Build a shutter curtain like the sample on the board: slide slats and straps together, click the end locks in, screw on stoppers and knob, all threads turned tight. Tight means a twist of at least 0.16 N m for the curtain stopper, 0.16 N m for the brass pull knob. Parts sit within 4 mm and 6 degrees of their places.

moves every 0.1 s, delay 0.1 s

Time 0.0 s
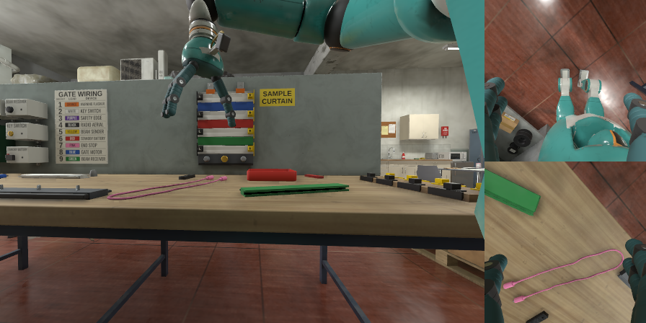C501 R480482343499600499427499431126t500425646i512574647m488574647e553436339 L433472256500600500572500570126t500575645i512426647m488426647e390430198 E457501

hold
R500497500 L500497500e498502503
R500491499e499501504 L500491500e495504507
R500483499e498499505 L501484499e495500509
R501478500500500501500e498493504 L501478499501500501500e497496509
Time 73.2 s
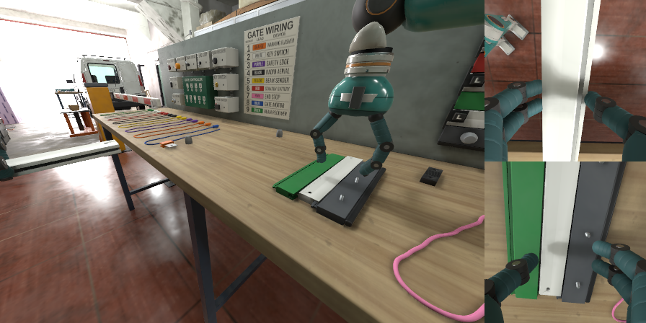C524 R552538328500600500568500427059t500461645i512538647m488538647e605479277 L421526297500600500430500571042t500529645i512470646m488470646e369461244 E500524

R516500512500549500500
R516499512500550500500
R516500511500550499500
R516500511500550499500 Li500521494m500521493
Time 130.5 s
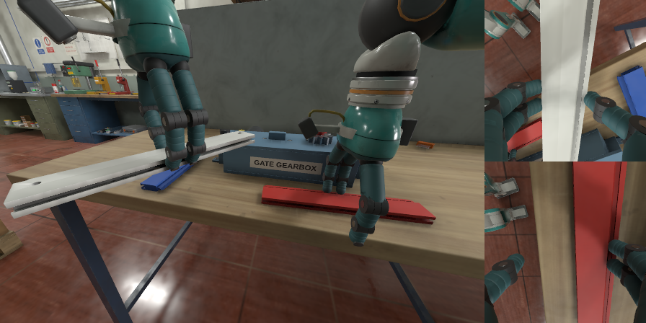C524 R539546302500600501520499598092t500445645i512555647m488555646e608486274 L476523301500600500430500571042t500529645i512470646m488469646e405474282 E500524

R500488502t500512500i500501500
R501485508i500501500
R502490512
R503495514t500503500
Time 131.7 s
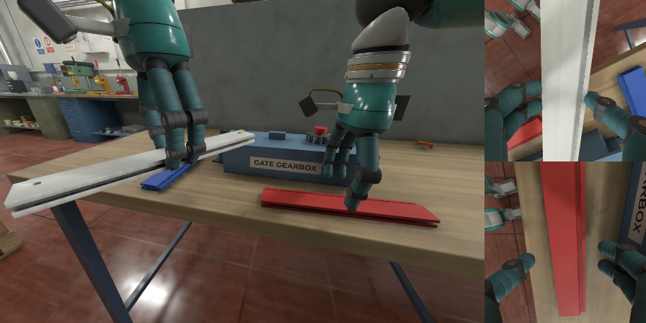C524 R541540309500600501520499598070t500456645i512542647m488544647e606483275 L476523301500600500430500571042t500530645i512470646m488470646e405474282 E500524

Rt500505500i500496500
Rt500517498i500488499m500490499
R503502500t500502500i500498500m500498500
R508507501499499500500t500498500i500503500m500501500
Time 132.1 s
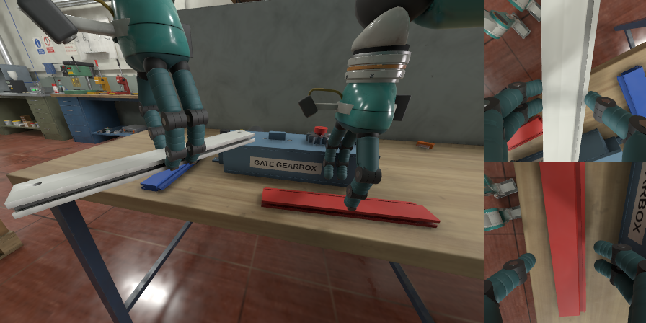C524 R541540309500600501520499598054t500464645i512535646m488537646e607483275 L476523301500600500430500571042t500530645i512470646m488470646e405474282 E500524

R511512501
R509514501500499500500
R504514501
R501513500
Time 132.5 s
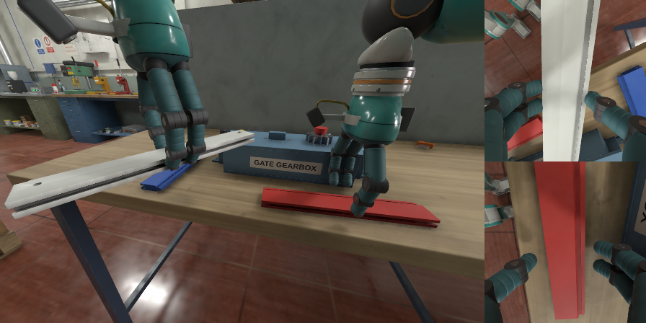C524 R545546310500600500518500598063t500459645i512540647m488540646e609485273 L476523301500600500430500571042t500530645i512470646m488470646e405474282 E500524

R500510500
R500505500
hold
hold
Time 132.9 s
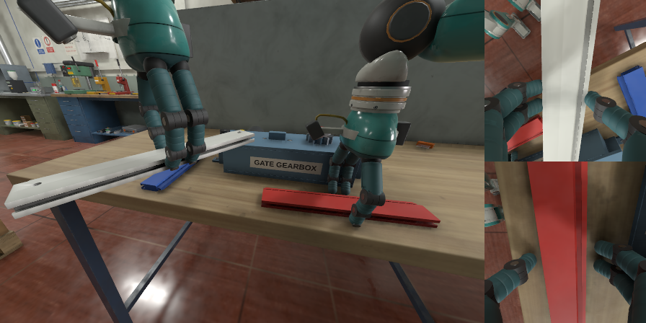C524 R545549310500600500518500598063t500459645i512540647m488540646e609486273 L476523301500600500430500571042t500530645i512470646m488470646e405474282 E500524

R500501500t500505500i500495500m500495500
hold
Rt500505500m500495500
Rt500505500i500495500m500495500
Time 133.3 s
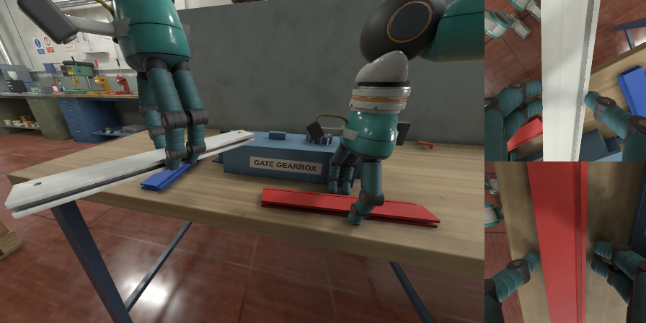C524 R545549310500600501518499598055t500464645i512537647m488535646e609486273 L476523301500600500430500571042t500530645i512470646m488470646e405474282 E500524

Rt500505500i500495500m500495500
Rt500505500i500495500m500495500
Rt500505500i500495500m500495500
Rt500505500i500495500m500495500
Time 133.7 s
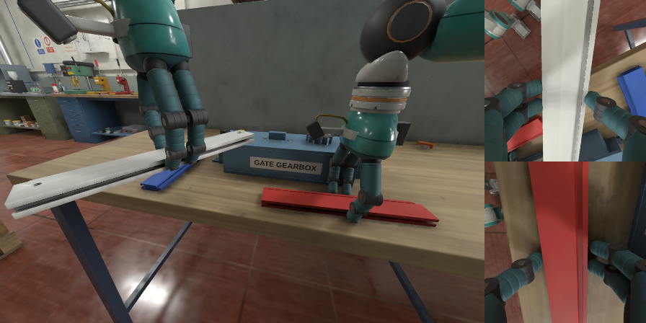C524 R545549310500600501518499598048t500468645i512534647m488532647e609487273 L476523301500600500430500571042t500530645i512470646m488470646e405474282 E500524

Rt500499500i500495500m500501500
Ri500495500m500500499
Rt500508498i500495499m500494499
Rt500520494i500488497m500486497
R500501499t500529490i500481495m500479495
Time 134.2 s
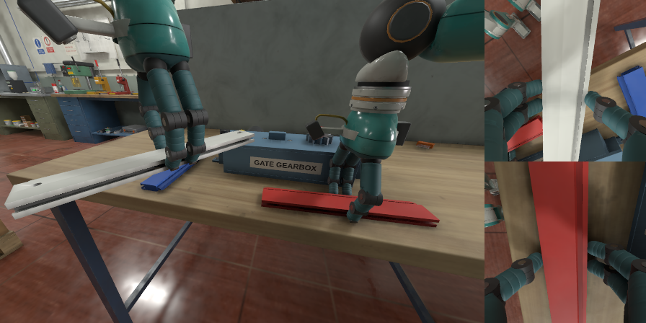C524 R545549310500600500518500598044t500470645i512531646m488531646e609487273 L476523301500600500430500571042t500530645i512470646m488470646e405474282 E500524

Ri500480494m500478494
Ri500479494
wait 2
R500491499 L494495500
R500481498 L487489500
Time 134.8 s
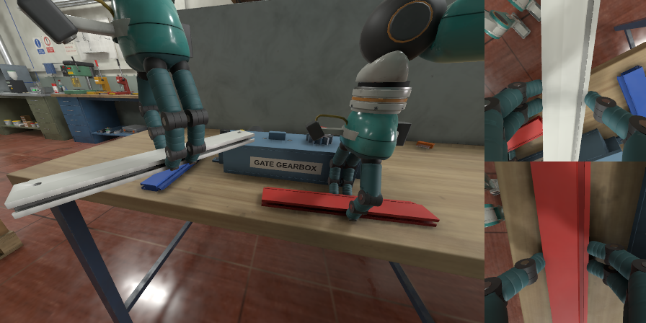C524 R545548309500600500518500598042t500471645i512531646m488531646e609486273 L475522301500600499430500571042t500530645i512470646m488470646e404473281 E500524

R499474498 L481484500
R498472497500499500500 L479483499
R497472495499492500500 L483486499
R495471492499483500500 L489491500
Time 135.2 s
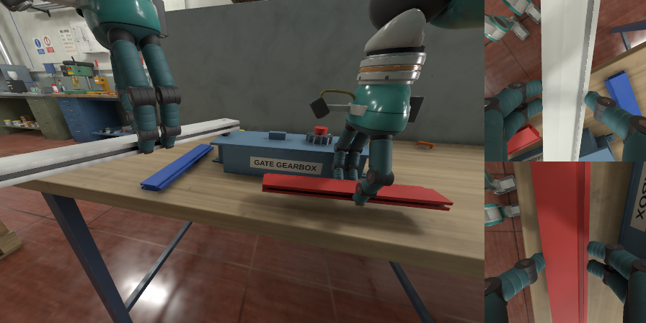C524 R544537308500600500516500599042t500471645i512531646m488531646e609480274 L468516301500600500430500571042t500530645i512470646m488470646e398469278 E500524

R492468488500470500500 L494496500
R489465484500459500500 L498498500
R488466483500456500500
R489470484499458500500
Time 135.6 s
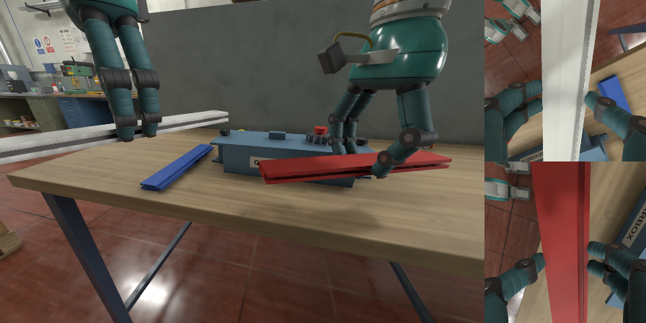C524 R540523302500600500467500594042t500471645i512531646m488531646e608473275 L466514301500600500430500571042t500530645i512470646m488470646e397469277 E500524

R491477488499467500500
R494485492499478500500
R497493495500489500500
R499498499
